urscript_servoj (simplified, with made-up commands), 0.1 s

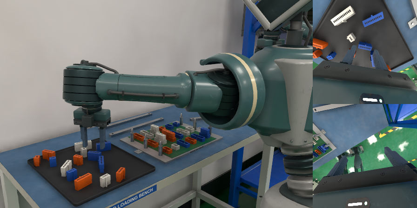R joints 120 74 -92 111 -72 112 -132, 362 -357 272, -1 0 -100, -12 -99 0, 110. L joints 106 69 -117 98 -86 78 -18, 446 399 65, 0 0 -100, -70 -71 0, 51. Torso joints 335. Base. Camera -439 720 483, 81 -52 -29, -54 -84 1
right: servoj([2.0992, 1.2891, -1.6078, 1.9362, -1.2483, 1.9574, -2.3088])
right: rq_move(0)
left: servoj([1.8472, 1.2097, -2.0357, 1.7031, -1.5008, 1.3527, -0.3132])
left: rq_move(137)
set_torso([0.335])
set_base([0.000, 0.000, 0.0000])

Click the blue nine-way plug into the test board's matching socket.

right: servoj([2.0954, 1.2924, -1.6100, 1.9407, -1.2516, 1.9522, -2.3093])
left: servoj([1.8296, 1.2007, -2.0701, 1.6998, -1.5099, 1.3024, -0.3087])
set_torso([0.337])
